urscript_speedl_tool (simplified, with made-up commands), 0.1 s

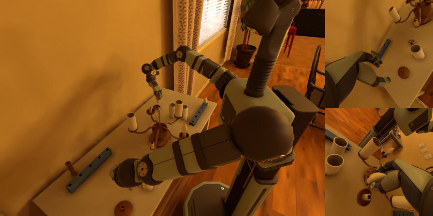R -44 634 975, 1 100 1, 59 0 -81, 25, tips 13 20 104, 20 58 105, 6 58 105, -8 36 47. L -138 552 316, 1 100 -1, 69 -2 -72, 42, tips 13 -12 104, 20 -66 106, 5 -67 106, -8 -34 55. Base. Camera 1642, -1 60 80, 100 2 0

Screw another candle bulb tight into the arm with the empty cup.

right: speedl(in_tool([-0.128, -0.062, 0.033, 0.01, 0.00, -0.35]), a=5)
right: rq_move(222)
right: set_thumb([0.000, 0.000, 0.000])
right: set_index([0.000, 0.000, 0.000])
right: set_middle([0.000, 0.000, 0.000])
right: set_ring([0.000, 0.000, 0.000])
left: speedl(in_tool([0.000, 0.000, 0.000, 0.00, 0.00, 0.00]), a=5)
left: rq_move(122)
left: set_thumb([0.000, 0.000, 0.000])
left: set_index([0.000, 0.000, 0.000])
left: set_middle([0.000, 0.000, 0.000])
left: set_ring([0.000, 0.000, 0.000])
set_base([0.000, 0.000, 0.00])
